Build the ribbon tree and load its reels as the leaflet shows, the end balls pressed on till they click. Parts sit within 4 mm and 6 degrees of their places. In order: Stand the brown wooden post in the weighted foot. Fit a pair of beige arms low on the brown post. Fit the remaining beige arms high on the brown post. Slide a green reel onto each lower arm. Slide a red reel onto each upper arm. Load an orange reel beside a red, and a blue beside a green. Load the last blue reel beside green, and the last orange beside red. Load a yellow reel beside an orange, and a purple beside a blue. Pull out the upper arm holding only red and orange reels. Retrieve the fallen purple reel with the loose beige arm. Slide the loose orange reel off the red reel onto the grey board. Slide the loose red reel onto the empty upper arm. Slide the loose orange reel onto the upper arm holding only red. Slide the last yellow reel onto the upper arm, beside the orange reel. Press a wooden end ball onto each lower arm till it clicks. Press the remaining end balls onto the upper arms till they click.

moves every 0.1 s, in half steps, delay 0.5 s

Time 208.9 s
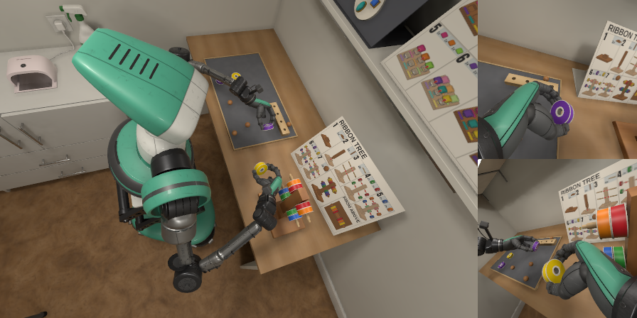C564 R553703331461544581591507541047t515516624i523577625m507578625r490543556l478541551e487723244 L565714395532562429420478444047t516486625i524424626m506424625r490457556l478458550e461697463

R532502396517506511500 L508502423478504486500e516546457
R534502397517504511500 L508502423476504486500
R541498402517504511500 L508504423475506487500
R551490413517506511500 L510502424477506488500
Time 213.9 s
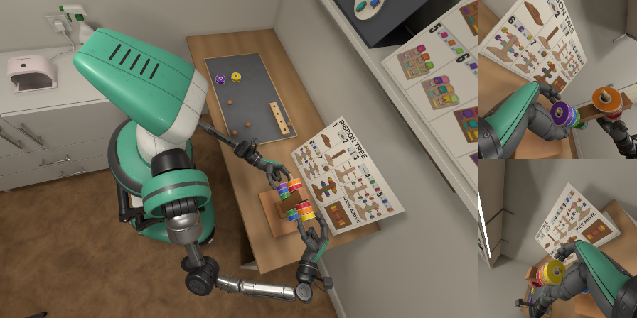C564 R589690285470495595593522531060t515509624i524584625m507585626r490542558l478540554e502718241 L577714324532497405407483469061t515492625i524416626m507416625r490458559l478460553e474735412

R436532456493498497500e447510493 L500494563512502503500e512466576
R414536473492496494500r500501501e426518500 L512488566520504504500e530446588
R405536495490496494500r500501501 L519484569524504504500e536434586
R406534517486494492500r500501501 L522486568526504504500
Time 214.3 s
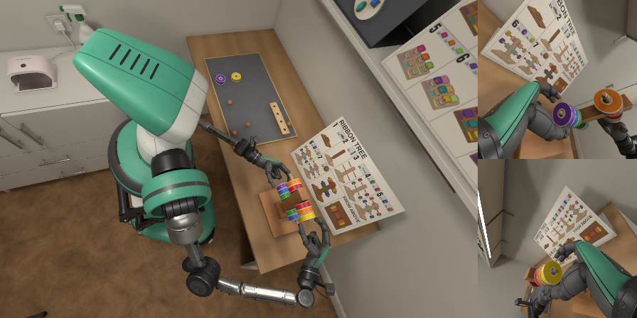C564 R590690280470495595593522531061t515509624i524585625m506585626r490539563l479539559e503717241 L576715328532497405407482469062t515492625i524415626m507416625r490460565l479461558e473735414

R420522551483494489500 L522486566528504505500
R436510580481492488500 L522484566528504505500
R453502597479492487500 L522484566528504505500
R463498604479494487500 L522484566528504505500
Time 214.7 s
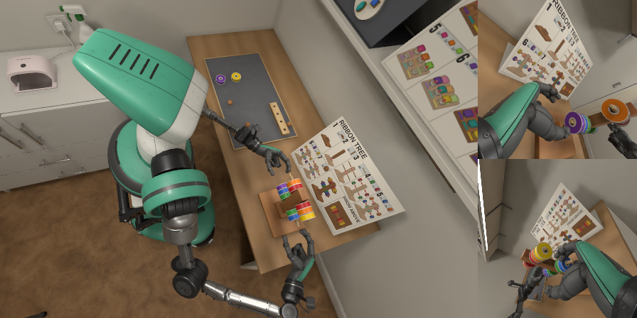C564 R575698271469501595593521530061t515509624i524585625m506585626r490539565l479539559e492719240 L577714341531508405407483468062t515492625i524415626m507416625r490460566l478461559e475728429

R467496605479494487500 L522484566528504505500
R468494604481494488500 L522486566528504505500
R473496606479494487500 L523484564526504504500e511440526
R481498609478494486500 L521486563526504504500
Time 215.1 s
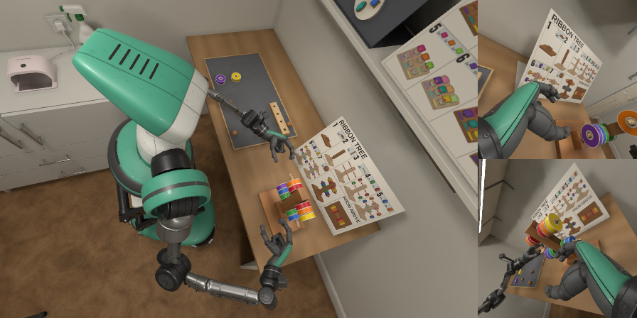C564 R559702284466516593593517531061t515509624i524585625m506585626r490540566l479539559e477724244 L581711356528529408406486467062t515492625i524415626m507416625r490460566l478461559e481713444

R496498609476494486500 L523484564528504505500
R511500609475492483500 L523484564528504505500
R527504607473492482500 L523484564528504505500
R538506602471494481500 L524488562526504506500
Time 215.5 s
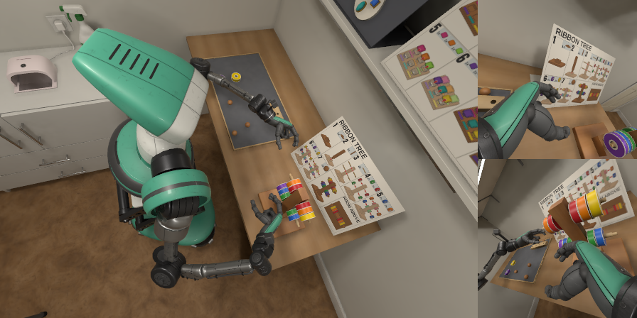C564 R552702306464533587593513533061t515509624i524585625m506585626r490540566l479539559e473725246 L586709370524548415406489468062t515492625i524415626m507416625r490460566l478461559e483699453

R543508594471494481500e641448500 L521488559526504506500
R547510585473496482500e625484548 L520486556524504504500
R548508583475496483500e610508580 L519486553523502503500
R545508584475494483500e601506592 L516488550523502503500
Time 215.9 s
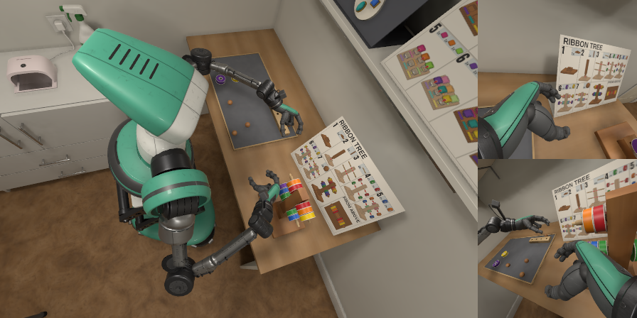C564 R551703329464553577592509538061t515509624i524585625m506585626r490540566l479539559e484721241 L590706385519565426405492468062t515492625i524415626m507416625r490460566l478461559e485689456

R536506569478496484500 L514490540518502503500
R525504549483498489500 L511494526512502503500
R515502526492500492500 L505496513
L500498504503500499500
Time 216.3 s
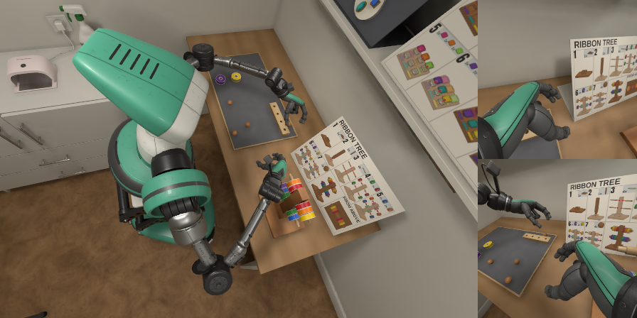C564 R561706349468572562591506541061t515509624i524585625m506585626r490540566l479539559e513713242 L595704398514578439405494470062t515492625i524415626m507416625r490460566l478461559e488683456

R500498500 L498498499
R500498500500500500500
hold
hold
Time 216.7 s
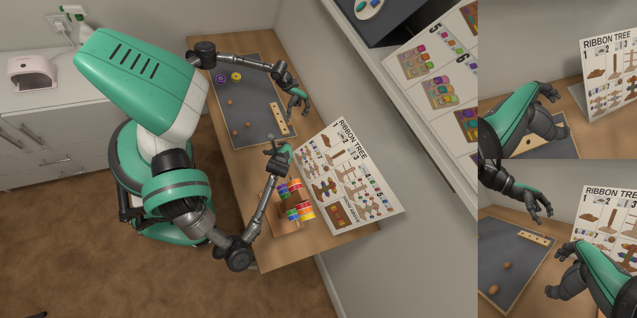C564 R567708362473583549590503544061t515509624i524585625m506585626r490540566l479539559e530713259 L597702406512585448404495471062t515492625i524415626m507416625r490460566l478461559e490679455

hold
B500500501
B499502509
B497506522
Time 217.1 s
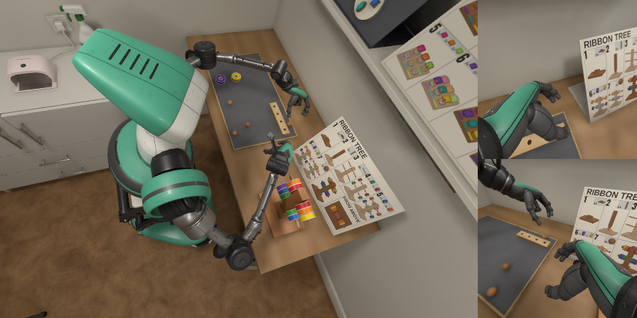C564 R568708362473583549590503544061t515509624i524585625m506585626r490540566l479539559e531713260 L597702406512585449405496471062t515492625i524415626m507416625r490460566l478461559e490679455

B495510535
B494512546
B492515557
B491517565
B490518571
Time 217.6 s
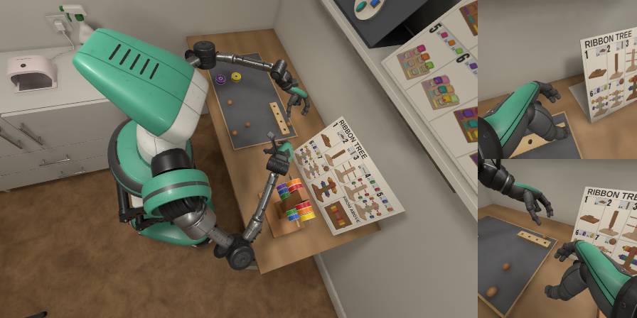C564 R568708363473583549589503545061t515509624i524585625m506585626r490540566l479539559e531713261 L597702408513585449405496470062t515492625i524415626m507416625r490460566l478461559e489679456

B489519574
B489519574
B490518572
B491517567
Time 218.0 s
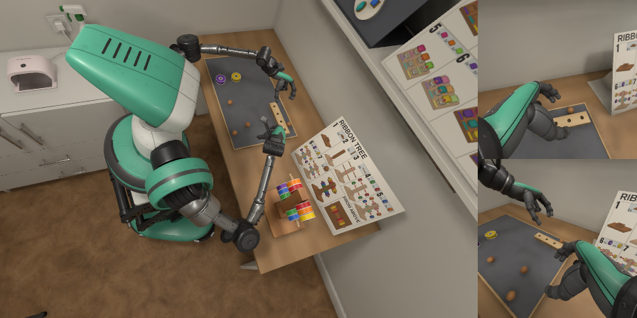C564 R561708380468583546584503555061t515509624i524585625m506585626r490540566l479539559e537713277 L585702427518585450409496459062t515492625i524415626m507416625r490460566l478461559e469679464

B492516559
B493513549
B495510538
B497506525
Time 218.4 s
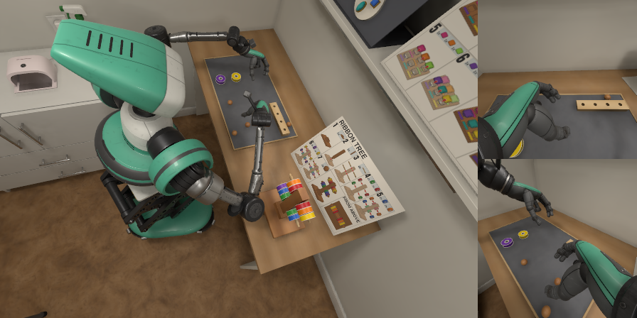C564 R540708412457583537568503573061t515509624i524585625m506585626r490540566l479539559e541713303 L551702464530585456421496438062t515492625i524415626m507416625r490460566l478461559e434679471

B499503511
hold
hold
hold
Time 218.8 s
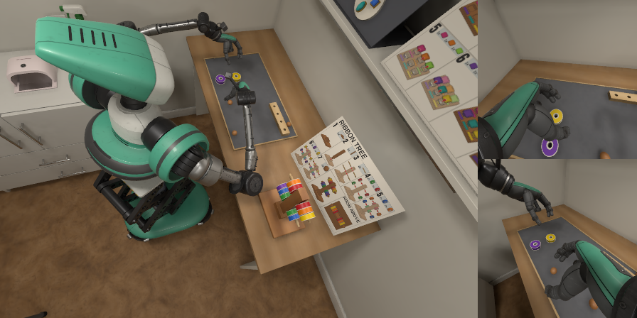C564 R519708432452583528554503584061t515509624i524585625m506585626r490540566l479539559e541713325 L521702485537585462434496425062t515492625i524415626m507416625r490460566l478461559e405679471

hold
R496506516498498495500 L501500513505500504500
R495514537494496489500 L505502530510502508500
R492524562491496481500 L510506550514502514500
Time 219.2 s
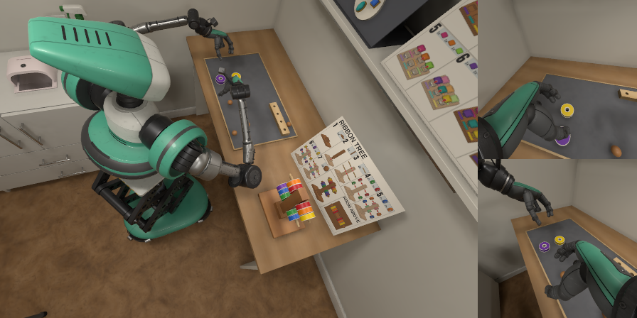C564 R514708436450583526550503587061t515509624i524585625m506585626r490540566l479539559e540713331 L514702489539585464437496422062t515492625i524415626m507416625r490460566l478461559e397679470

R490532582489494474500 L514508566518504518500
R487538594489492469500 L514510575522504520500
R485540598487492469500 L515508578524504521500
R483540599487492469500 L514508580525502523500
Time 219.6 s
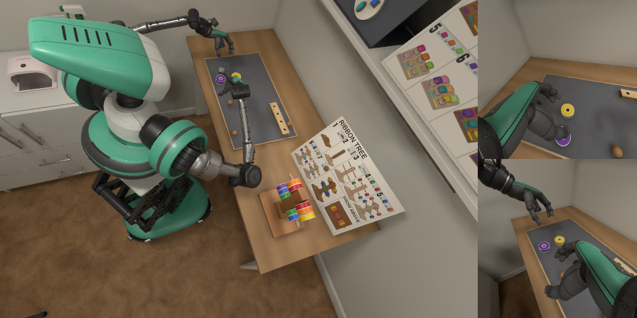C564 R514709437452584525550502587061t515509624i524585625m506585626r490540566l479539559e540713332 L514702490538586465437496422062t515492625i524415626m507416625r490460566l478461559e398679470

R483540597488492467500 L515508578525502523500
R485538593489494469500 L515508573524504521500
R488534586490494472500 L513508568523504518500
R491526563494496478500 L509506551518502514500
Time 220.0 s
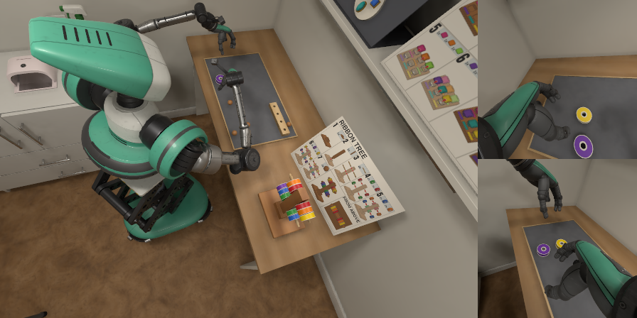C564 R512716453466593516545501589061t515509624i524585625m506585626r490540566l479539559e538711350 L516705504525594475435497424062t515492625i524415626m507416625r490460566l478461559e408676470

R492516540497498486500 L506502533513500510500
R496506520 L504498517
R498500506502500496500
hold
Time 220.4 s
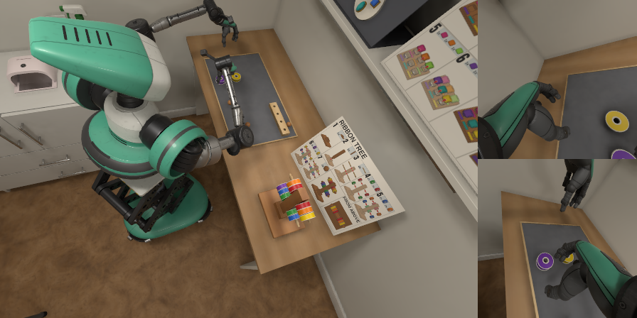C564 R510725474487599504540501592061t515509624i524585625m506585626r490540566l479539559e530704372 L518707521508599490433498425062t515492625i524415626m507416625r490460566l478461559e426670465

hold
hold
hold
R501512498499500502500
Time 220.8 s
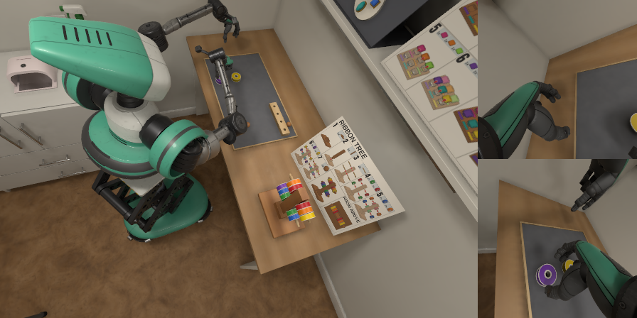C564 R508729484498600500538500593061t515509624i524585625m506585626r490540566l479539559e524700381 L519708529500600499433499426062t515492625i524415626m507416625r490460566l478461559e439666457

R503526497
R503538499
R501542498t500503500i500497500m500497500
R499536497t500505500i500495500m500495500 L500502496
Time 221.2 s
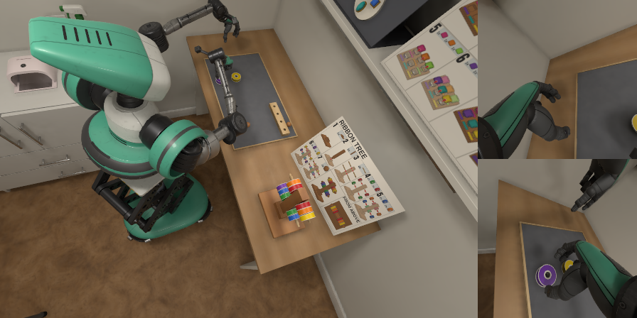C564 R508729484500600501538499593061t515509624i524585625m506585626r490540566l479539559e524700381 L519708530500600500433500426062t515492625i524415626m507416625r490460566l478461559e439666456

R500526500t500505500i500495500m500495500 L502504490
R500514500t500505500i500495500m500495500 L504508484
R498504499t500504500i500495500m500494500 L506510481
Rt500499500i500495500m500494500 L506514474
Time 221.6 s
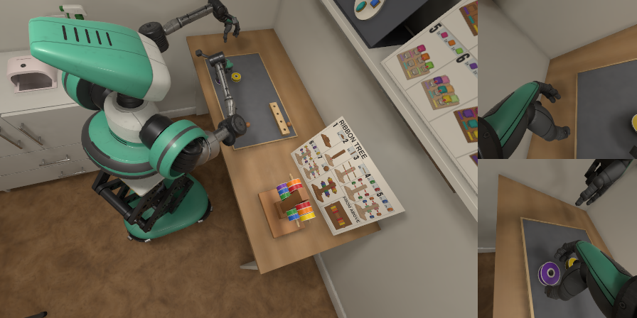C564 R509736484499600500538500593061t515509624i524585625m506585626r490540566l479539559e523702380 L519708530500600500433500426062t515492625i524415626m507416625r490460566l478461559e439666456

Rt500503500i500499500m500499499 L508514471
Rt501509499i500498500m500498499r500500498l500500498 L510518465
R500496500t501516498i500497499m500497498r500500497l501500497 L512520462e480508511
R500480500i499495499m500495498r500500497 L512522460e484506508
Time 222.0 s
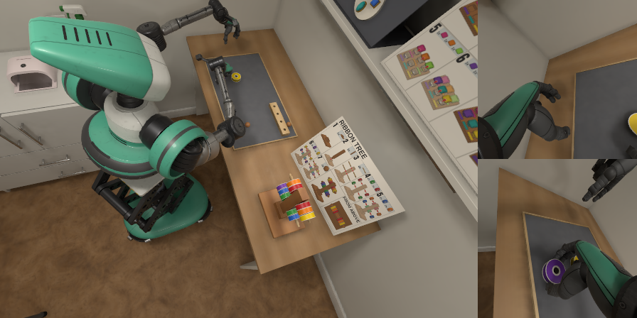C564 R509740483499600500538500593050t515514624i524579625m506579626r490540566l479539559e523705379 L520710527500600500433500426062t515492625i524415626m507416625r490460566l478461559e436668459

R502462494501500503500t501514498i499492499m500492498r500500497l501501497 L512520460
R512452470504502510500m500492499r500500497e530494474 L511520459
R525452441507504520500r500500497l500500498 L511522459
R535454421510506528500r500500497l500500498 L513522458
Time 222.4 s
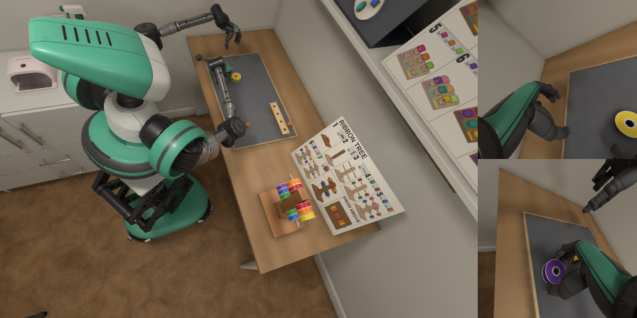C564 R509740483499600500538500593048t515514624i524577626m506578625r490540564l479539558e523705379 L522713521500600500433500426062t515492625i524415626m507416625r490460566l478461559e432671461

R538462408513506531500 L513522458
R540466404514506534500r500501498l500501498 L512520460
R538466403514508534500 L512520460
R538464403514508534500 L512520460
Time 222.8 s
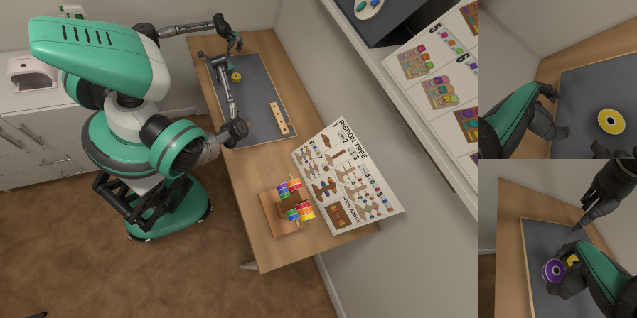C564 R510732479494600503539500592047t515516624i524577625m506578625r490540561l479540555e526704377 L525718512501600500433500426062t515492625i524415626m507416625r490460566l478461559e429673463

R538466403514506534500t500513498r499501499l500501499e523506386 L512520462
R537466405513506536500 L510518465
R537466405511506535500 L508516471
R536468409512506533500r500502499 L506512476
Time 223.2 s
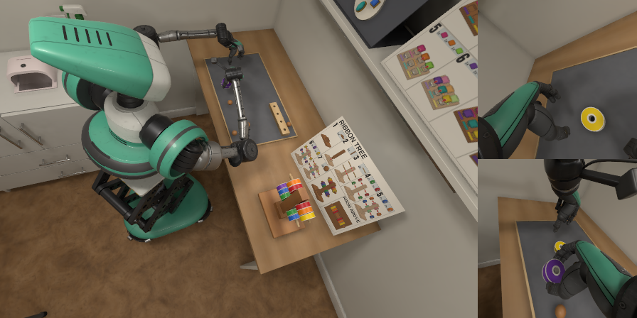C564 R518724460471595514543500590047t515515624i524577625m506577625r490540558l479540552e536710357 L528723503501600500433500426062t515492625i524415626m507416625r490460566l478461559e428675463

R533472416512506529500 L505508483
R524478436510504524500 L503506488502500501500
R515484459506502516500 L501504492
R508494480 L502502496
